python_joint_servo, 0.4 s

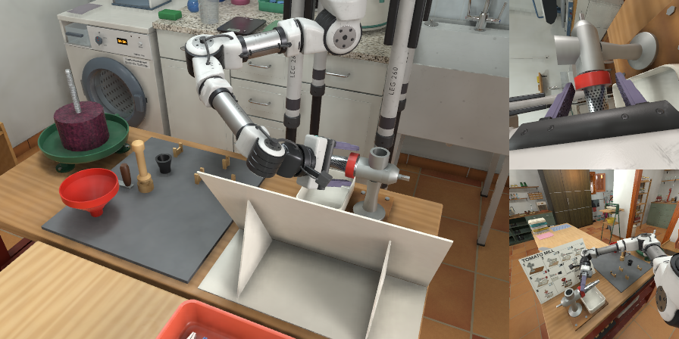R joints 53 87 -105 106 -26 80 -28, 558 137 976, -70 62 -36, 46 0 -89, 71. Torso joints 690. Base. Camera 1400 291 1558, -74 -34 -58, -41 91 -1
arm.servo_j([0.923, 1.522, -1.828, 1.858, -0.461, 1.390, -0.493])
arm.gripper.move(0.071)
torso.move(0.690)
base.move(0.000, 0.000, 0.000)

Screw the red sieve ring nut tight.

arm.servo_j([1.143, 1.734, -1.709, 2.317, -0.991, 0.863, -0.591])
